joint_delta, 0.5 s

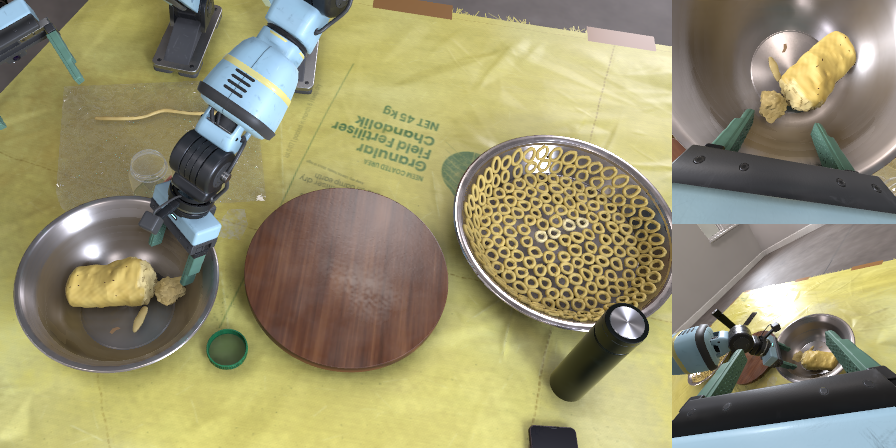R joints 19 21 -3 116 77 -36 128, 466 -180 329, 66 66 -36, 61 -75 -27, 110. L joints 63 -11 -26 42 3 -40 163, 540 -3 71, 27 -24 -93, -68 -74 -1, 80. Torso joints 16. Camera 1102 250 1124, -54 0 -84, -13 99 8

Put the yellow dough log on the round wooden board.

L398557504657510457477500
